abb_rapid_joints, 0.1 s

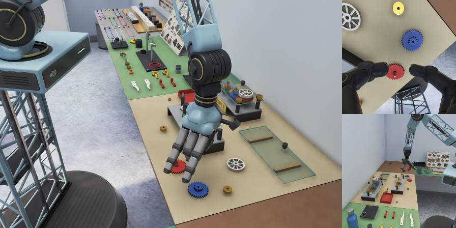R joints -17 49 -36 112 45 35 66, 645 -134 103, -3 -5 -100, -42 -91 6, 35, tips 0 -30 158, 30 125 157, 0 28 160, -30 122 159. Torso joints 558. Base. Camera 669 -787 666, -14 83 -54, 99 17 0
MoveAbsJ [-16.7,49.2,-36.1,112.2,44.6,34.5,66.3], vmax, fine, tool0;
g_MoveTo 35.4;
Set_thumb [0.0,-30.5,157.8];
Set_index [30.3,124.6,156.7];
Set_middle [0.0,28.2,160.0];
Set_ring [-30.3,122.2,159.3];
Set_torso [557.9];
Set_base [0.0,0.0,0.0];

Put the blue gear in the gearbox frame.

MoveAbsJ [-10.7,52.9,-33.2,109.5,46.4,32.2,62.0], vmax, fine, tool0;
g_MoveTo 35.6;
Set_thumb [0.0,-30.7,157.8];
Set_index [30.3,124.7,156.7];
Set_middle [0.0,27.5,159.9];
Set_ring [-30.3,125.1,156.7];
Set_base [-0.1,0.0,0.0];
